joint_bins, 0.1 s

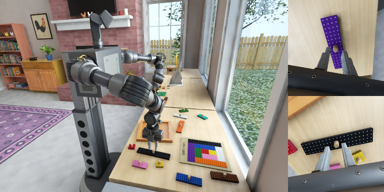R joints 86 27 -125 108 -55 -14 84, 438 -216 772, 0 0 -100, 99 -10 0, 28. L joints 82 40 -124 123 -59 -25 53, 357 282 773, 0 1 -100, -91 41 1, 28. Torso joints 746. Base. Camera 580 -910 1382, -24 90 -37, 97 24 -4

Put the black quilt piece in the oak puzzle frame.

125 127 128 125 129 127 127 66 128 128 128 128 128 128 128 65 128 128 128 128
